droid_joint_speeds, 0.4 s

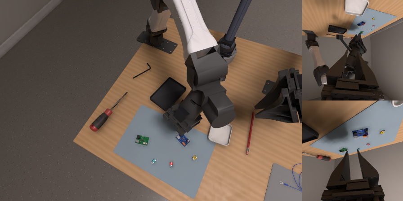R joints 50 32 77 57 124 63, 399 4 71, 56 -21 -80, 30 95 -3, 26. L joints 8 -31 124 50 45 -57, 291 174 185, 32 -76 -57, 95 26 19, 26. Camera 569 60 625, -33 -30 -89, -54 84 -9

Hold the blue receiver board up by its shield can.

[0.00, 0.10, 0.04, -0.21, -0.01, -0.01, 0.65, 0.00, 0.00, 0.00, 0.00, 0.00, 0.00, 0.65]
